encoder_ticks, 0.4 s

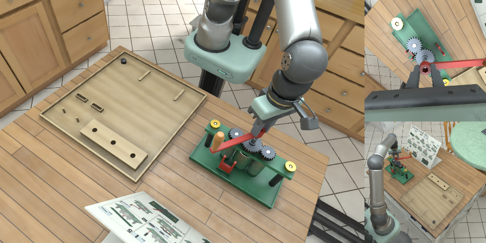R joints -40 30 -3 81 2 69 -20, 491 356 219, 0 1 -100, 84 -54 -1, 23. Torso joints 536. Base. Camera 924 331 718, -54 -25 -81, -54 84 10
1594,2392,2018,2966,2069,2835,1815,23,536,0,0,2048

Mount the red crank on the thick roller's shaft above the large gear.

1586,2397,2010,2976,2072,2815,1815,0,536,0,0,2048
